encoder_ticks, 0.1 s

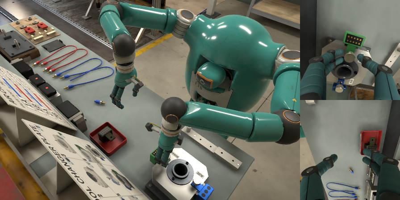R joints 102 66 -71 103 104 -94 63, 463 -190 183, -1 1 -100, 100 -5 -1, 62, tips 0 -40 145, 12 39 146, -12 39 146. L joints 99 38 -70 80 -89 93 -107, 523 54 113, 0 1 -100, -99 -17 0, 34, tips 0 27 145, 12 -24 147, -12 -24 147. Torso joints 465. Base. Camera 890 249 803, -55 -43 -72, -64 77 4
3214,2804,1238,3222,3229,981,2767,62,0,-40,145,12,39,146,-12,39,146,3177,2480,1248,2960,1039,3111,828,34,0,27,145,12,-24,147,-12,-24,147,465,0,0,2048

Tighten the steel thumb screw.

3214,2804,1238,3221,3229,981,2767,63,0,-41,145,12,39,146,-12,39,146,3177,2480,1248,2960,1038,3111,828,40,0,30,145,12,-28,147,-12,-28,146,465,0,0,2048
